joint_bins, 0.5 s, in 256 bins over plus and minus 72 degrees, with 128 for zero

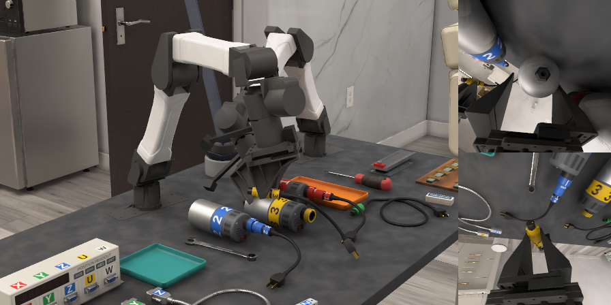R joints -3 26 66 76 80 -36, 461 -315 149, 23 16 -96, -57 82 0, 21. L joints 72 32 95 15 135 72, 303 -165 44, 81 -20 -56, -6 91 -41, 75. Camera 1443 -1304 661, -70 65 -30, 68 74 -1

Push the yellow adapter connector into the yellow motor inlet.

132 128 134 118 134 148 36 128 129 128 129 128 128 234
